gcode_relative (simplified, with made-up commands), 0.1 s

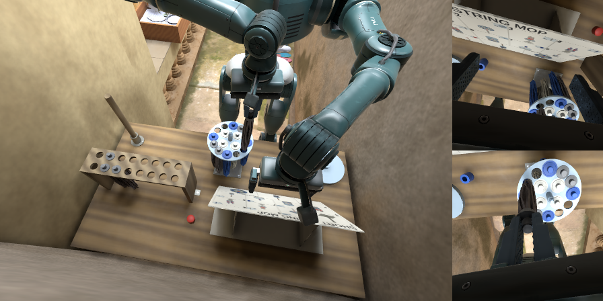R 418 -27 413, -1 0 -100, 13 -99 0, 12. L 608 59 373, 0 1 -100, 1 -100 -1, 110. Base. Camera 778 -46 841, -48 -6 -87, -15 99 2

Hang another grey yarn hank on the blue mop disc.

T1 G91 G1 X0.9 Y-0.2 Z-7.2 A0.0 B0.0 C0.0 S0.3
